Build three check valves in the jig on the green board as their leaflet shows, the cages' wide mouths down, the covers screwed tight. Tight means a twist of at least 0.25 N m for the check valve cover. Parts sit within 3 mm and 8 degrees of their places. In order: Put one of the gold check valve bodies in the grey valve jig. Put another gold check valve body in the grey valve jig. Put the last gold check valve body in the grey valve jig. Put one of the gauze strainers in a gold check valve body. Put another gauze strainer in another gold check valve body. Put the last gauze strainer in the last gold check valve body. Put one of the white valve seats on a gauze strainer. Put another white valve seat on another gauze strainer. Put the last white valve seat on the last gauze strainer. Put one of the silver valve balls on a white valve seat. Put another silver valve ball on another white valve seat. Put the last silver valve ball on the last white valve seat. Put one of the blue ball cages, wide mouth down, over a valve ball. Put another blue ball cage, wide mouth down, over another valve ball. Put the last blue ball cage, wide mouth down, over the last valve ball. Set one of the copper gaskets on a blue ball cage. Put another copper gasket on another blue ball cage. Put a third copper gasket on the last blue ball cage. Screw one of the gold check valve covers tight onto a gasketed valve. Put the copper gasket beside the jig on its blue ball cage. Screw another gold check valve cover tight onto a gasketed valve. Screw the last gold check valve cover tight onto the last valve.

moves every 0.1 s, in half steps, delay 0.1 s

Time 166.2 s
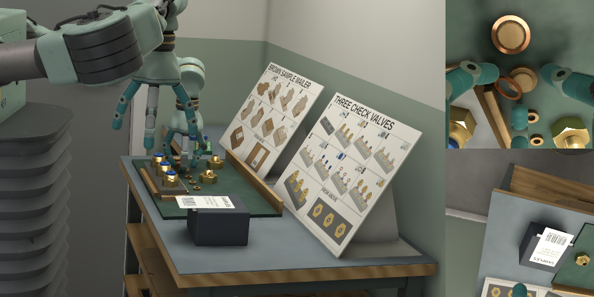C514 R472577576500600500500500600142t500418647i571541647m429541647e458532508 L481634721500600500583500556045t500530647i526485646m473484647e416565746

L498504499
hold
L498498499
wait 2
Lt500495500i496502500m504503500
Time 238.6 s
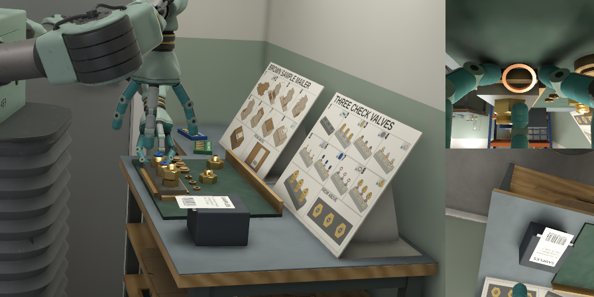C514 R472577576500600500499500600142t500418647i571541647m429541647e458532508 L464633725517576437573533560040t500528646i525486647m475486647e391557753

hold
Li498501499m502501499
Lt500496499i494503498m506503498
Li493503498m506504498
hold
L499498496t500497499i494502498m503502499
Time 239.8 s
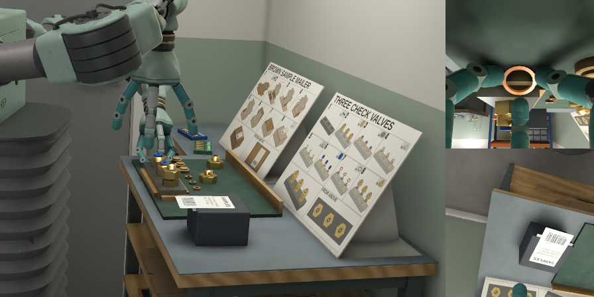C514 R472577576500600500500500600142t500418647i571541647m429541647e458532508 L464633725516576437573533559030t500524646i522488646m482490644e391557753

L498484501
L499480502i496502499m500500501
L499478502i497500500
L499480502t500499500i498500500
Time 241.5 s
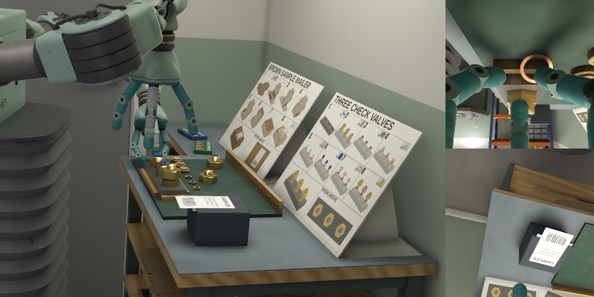C514 R472577575500600500500500600142t500418647i571541647m429541647e458532508 L460630724517576437573533559031t500524646i520488646m480488646e386555754

L495510497
L496508501
L497506503
L495502505
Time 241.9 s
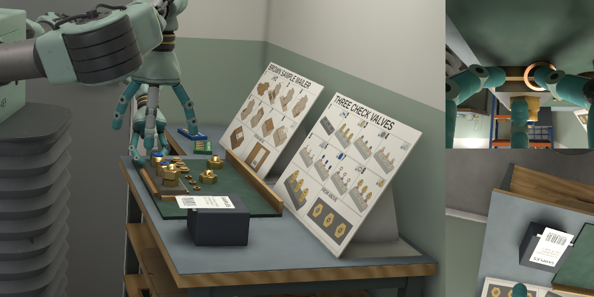C514 R472577575500600500500500600142t500418647i571541647m429541647e458532508 L460632725517576437573533559031t500524646i520488646m480488646e387556754

L494500510
L493498512
L493498519
L493498521
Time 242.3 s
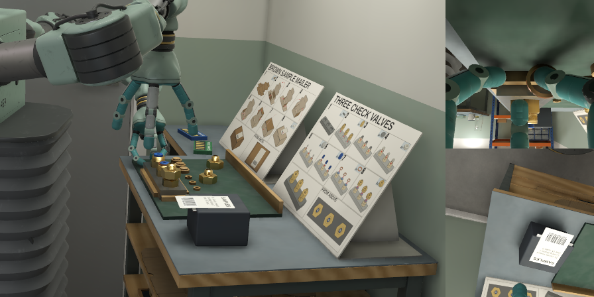C514 R472577575500600500500500600142t500418647i571541647m429541647e458532508 L459632726517576437573533559031t500524646i520488646m480488646e386556754

L492498523
L491498521
L491498521
L493496519
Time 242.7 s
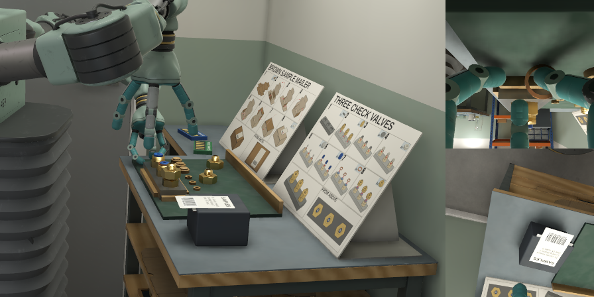C514 R472577576500600500500500600142t500418647i571541647m429541647e458532508 L458633730517576437573533559031t500523646i520488646m480488646e386556754

L494496516
L495496512t500502501
hold
L497498503
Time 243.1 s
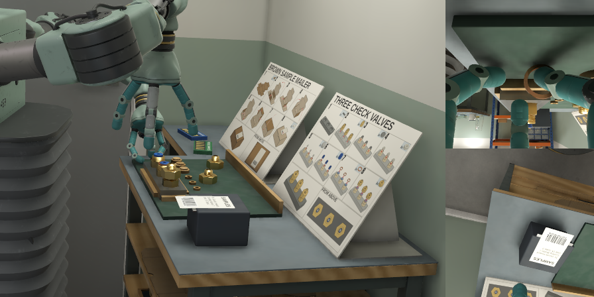C514 R472577576500600500500500600142t500418647i571541647m429541647e458532508 L457632732517576437573533559031t500524647i520488646m480488646e386556754

hold
hold
L498498499
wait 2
L497498503
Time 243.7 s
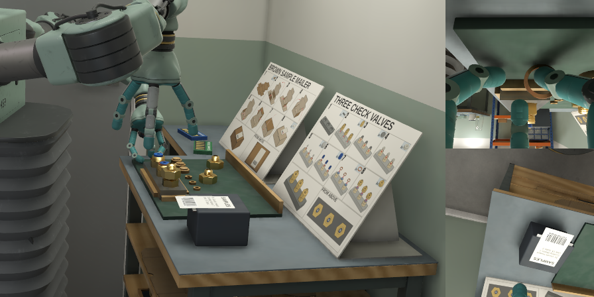C514 R472577575500600500500500600142t500418647i571541647m429541647e458532508 L457632733517576437573533559031t500524647i520488646m480488646e386556754

L496498507
L494498510t500502500
L494496510
hold
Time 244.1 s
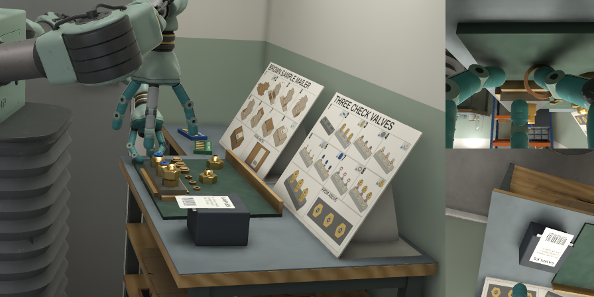C514 R472577575500600500500500600142t500418647i571541647m429541647e458532508 L457632734517576437574533559031t500524646i520488646m480488646e386556754

L496494501
L499494496
L501494489
L502494487
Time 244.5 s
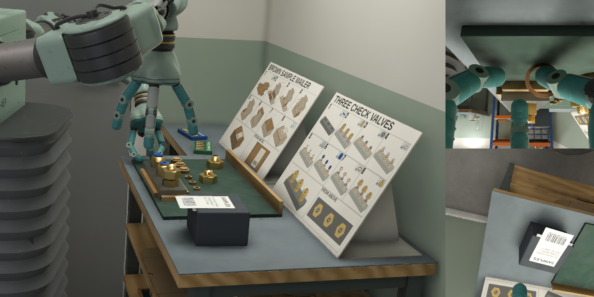C514 R472577576500600500500500600142t500418647i571541647m429541647e458532508 L457632734517576437573533559032t500525647i520488646m480488646e386556754

L502494485t500499500
L500494485
L501496487
L501496489
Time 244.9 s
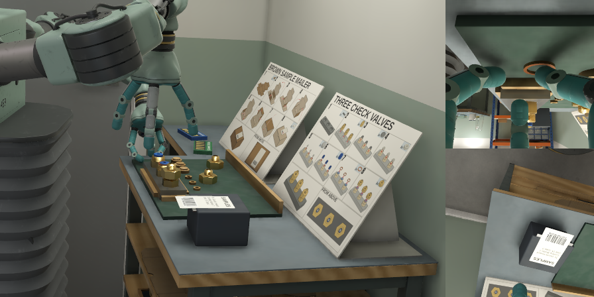C514 R472577575500600500500500600142t500418647i571541647m429541647e458532508 L457632732517576437573533559032t500525647i520488646m480488646e386555754

L500498492
hold
hold
hold
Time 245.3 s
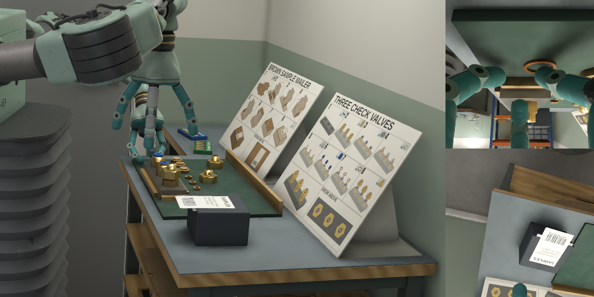C514 R472577575500600500500500600142t500418647i571541647m429541647e458532508 L457632732517576437573533559032t500524647i520488646m480488646e386555754

L499490496503496503500
L501484498508490506500
L503476497516478512500
L505470496523470516500
L505464496531460522500
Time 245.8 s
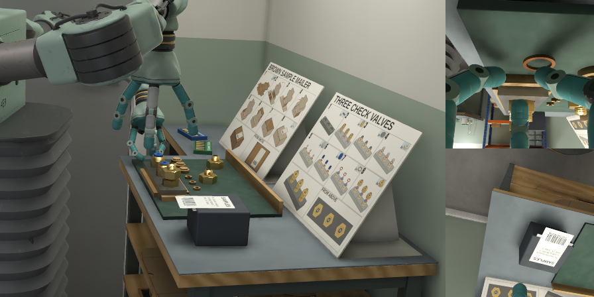C514 R472577576500600500500500600142t500418647i571541647m429541647e458532508 L458630732517581444566533567032t500524647i520488646m480488646e383554754

L508462498537452527500
L512460499542446530500
L514460498544442531500
L514462498545442533500
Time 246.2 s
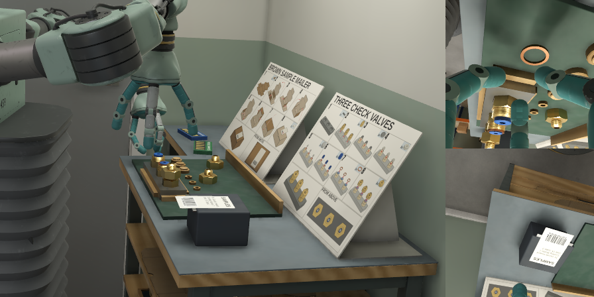C514 R472577575500600500500500600142t500418647i571541647m429541647e458532508 L459625732516593466541525588032t500524647i520488646m480488646e382553754

L514466498542442532500
L514470498539446528500
L512474499534452526500
L508480498528464519500
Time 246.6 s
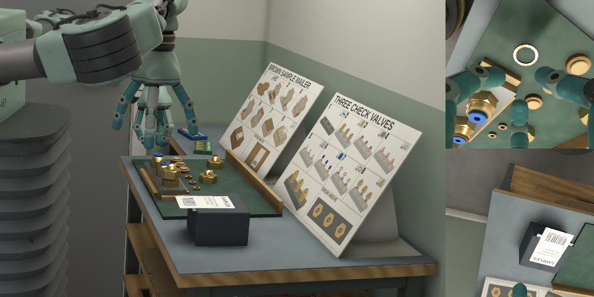C514 R472577575500600500500500600142t500418647i571541647m429541647e458532508 L461621733506599490511509599032t500524647i520488646m480488646e389554754

L506484498521474515500
hold
L499492498505492505500
L498496499
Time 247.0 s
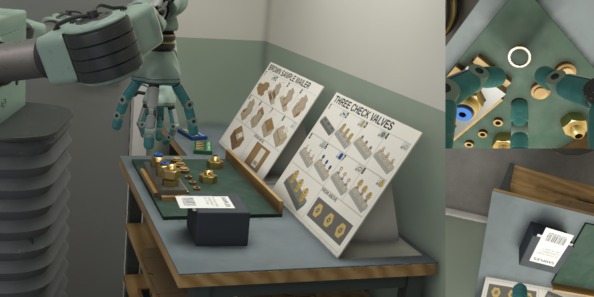C514 R472577575500600500500500600142t500418647i571541647m429541647e458532508 L462619733500600500499500600032t500524647i520488646m480488646e394554753

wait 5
L499498496
hold
hold
L498498499
hold
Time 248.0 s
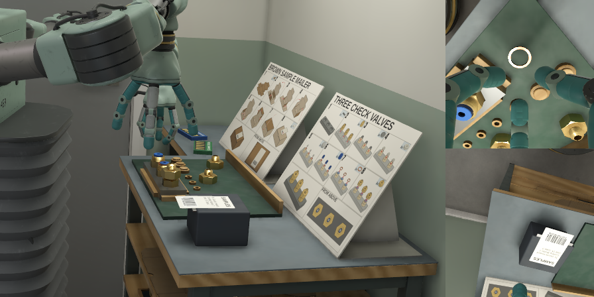C514 R472577575500600500500500600142t500418647i571541647m429541647e458532508 L462619733500600500498500600032t500524647i520488646m480488646e395554753

hold
Lt500503501i503498501m497498501
Lt500514504i514492504m485492505
Lt500532505i528484506m470483505
Lt500544502i534480503m463479503
Lt500540497i531482498m465480496
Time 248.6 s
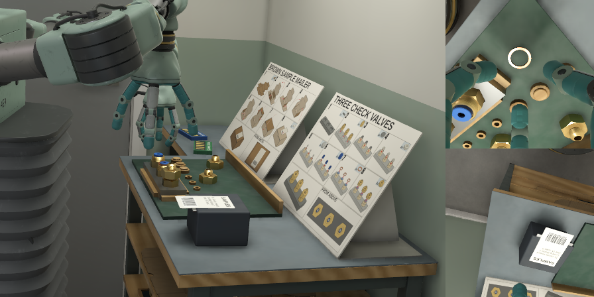C514 R472577575500600500500500600142t500418647i571541647m429541647e458532508 L462619733500600500498500600077t500547652i539477652m460477652e395554753

Lt500526495i521488496
Li516491495m487492495
Lt500505498
Lm497498499
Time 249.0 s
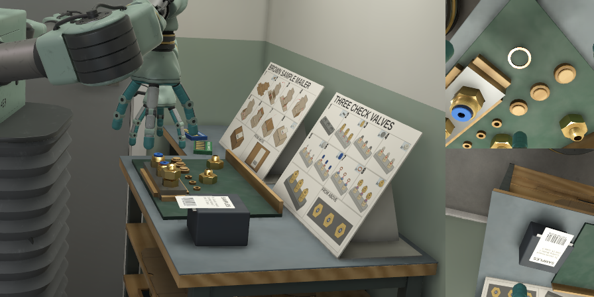C514 R472577575500600500500500600142t500418647i571541647m429541647e458532508 L462619733500600500498500600142t500581647i567461648m431460647e395554753

Lt500497500i499501499m503502500
Lt500486500i490506500m510506500
Lt500488500m510506500
Lt500491499i491505499m509505499
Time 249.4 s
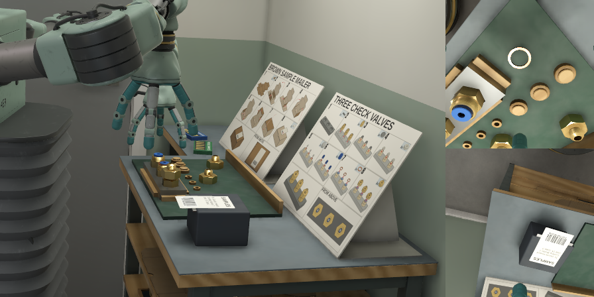C514 R472577575500600500500500600142t500418647i571541647m429541647e458532508 L462619733500600500498500600130t500572648i563464647m437463647e395554753

Lt500495499i491505499m509505499
Lt500495500i490505500m510506500
Lt500495500i489506500m511506500
Lt500493500i489506500m511507500
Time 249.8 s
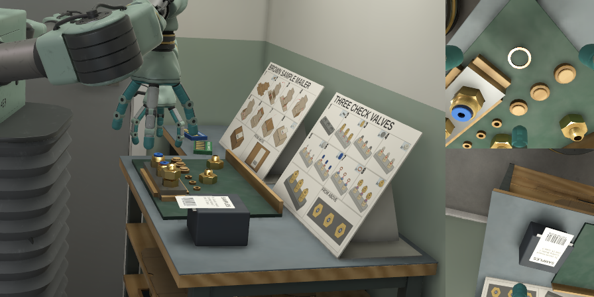C514 R472577575500600500500500600142t500418647i571541647m429541647e458532508 L462619733500600500498500600107t500564647i552470647m448470646e395554753

Lt500492500i490506500m511506500
Lt500492500i490506498m511506498
Lt500492500i490506494m511506493
Lt500491500i490506491m510506490
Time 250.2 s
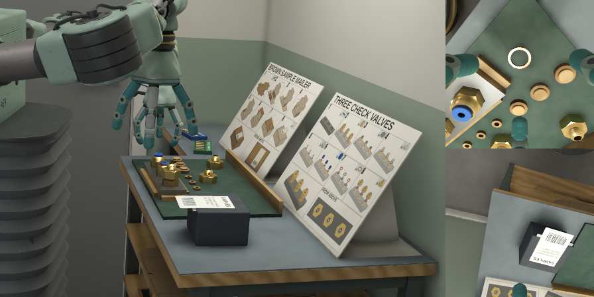C514 R472577575500600500500500600142t500418647i571541647m429541647e458532508 L462619733500600500498500600081t500555647i539477645m462478645e395554753

L498498499t500491500i489507489m511506489
Lt500489495i490506492m509505493
Lt500488491i497502495m503502496
Lt500488488i498501498m502501498
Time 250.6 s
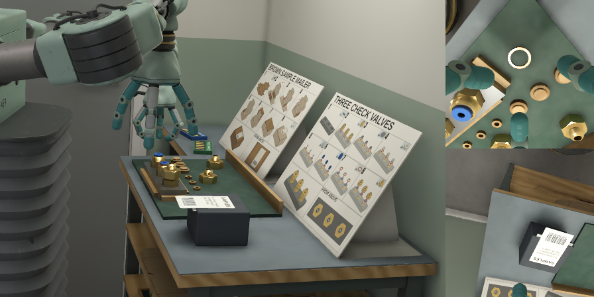C514 R472577575500600500500500600142t500418647i571541647m429541647e458532508 L462619733500600500498500600052t500542644i526485634m474485634e394554753

Lt500488490i498501499m501501499
Lt500494499i496502499m504502499
Lt500504505i498501500m501501500
Lt500502501
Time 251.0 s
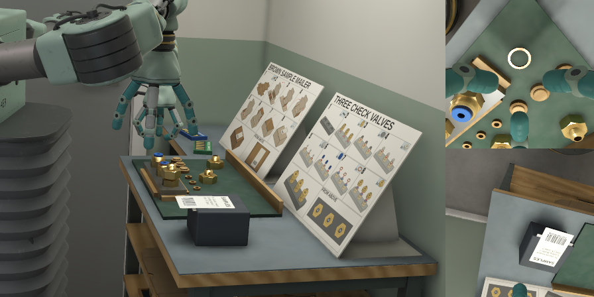C514 R472577575500600500500500600142t500418647i571541647m429541647e458532508 L462619733500600500498500600040t500530636i524486632m477486632e394554753

Lt500498495
Lt500495494
Lt500496497
Lt500500499i499500500m501500500
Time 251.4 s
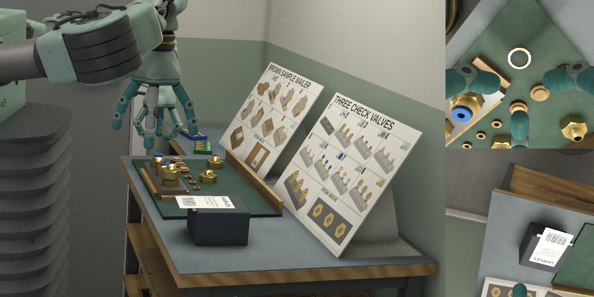C514 R472577575500600500500500600142t500418647i571541647m429541647e458532508 L462619733500600500498500600040t500529632i524486633m476486632e394554753

Lt500498500i501500500m500500501
Lt500499500m500500501
L499498496i501500500m499500500
L499500496
hold
L498502499
hold
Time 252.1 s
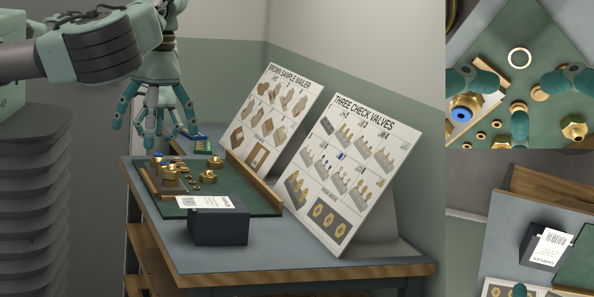C514 R472577575500600500500500600142t500418647i571541647m429541647e458532508 L462620733500600500498500600039t500528632i524486633m476486633e395554753

L498502499
hold
L498502499
L499502498
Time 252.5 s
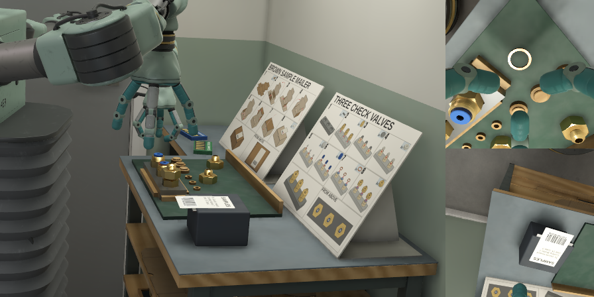C514 R472577576500600500500500600142t500418647i571541647m429541647e458532508 L462620733500600500498500600040t500528632i524486633m476486633e395554753

L499504498
hold
L498502499
L498502499
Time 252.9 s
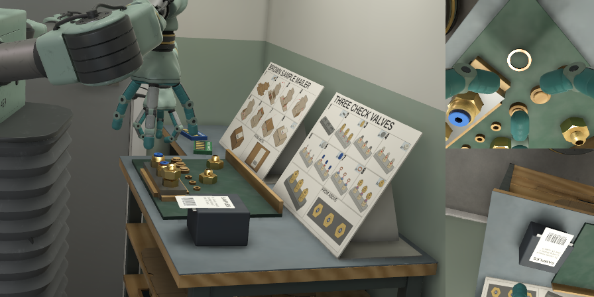C514 R472577575500600500500500600142t500418647i571541647m429541647e458532508 L462621733500600500498500600040t500528632i524486633m476486633e395555753

L497504497
L497504497
hold
L498502499
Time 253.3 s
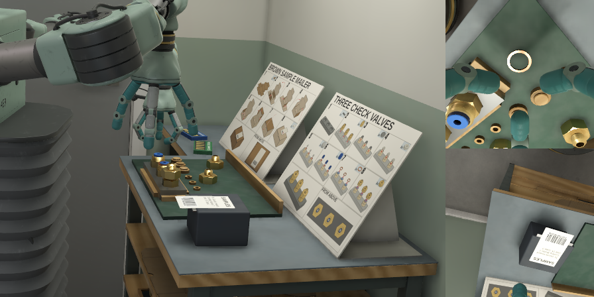C514 R472577575500600500500500600142t500418647i571541647m429541647e458532508 L462622733500600500498500600040t500528632i524486633m476486633e395555753

L498502499
hold
L498500499
L499500498
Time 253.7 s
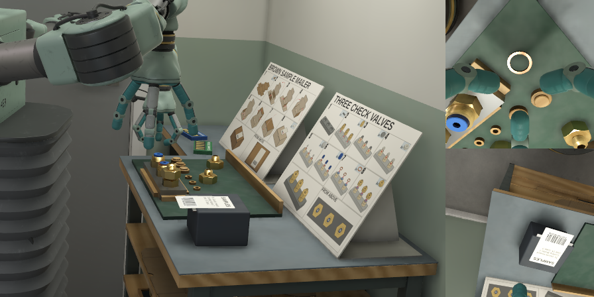C514 R472577575500600500500500600142t500418647i571541647m429541647e458532508 L462623733500600500498500600040t500528632i524486633m476486633e395555753

L499500498
L499500498
L498500499
L498500499
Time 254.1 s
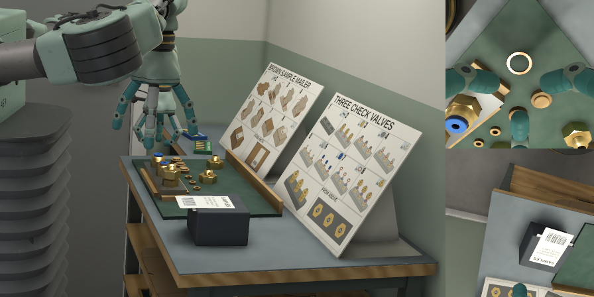C514 R472577575500600500500500600142t500418647i571541647m429541647e458532508 L462624733500600500498500600040t500528632i524486633m476486633e395555753

hold
hold
L497498497
hold
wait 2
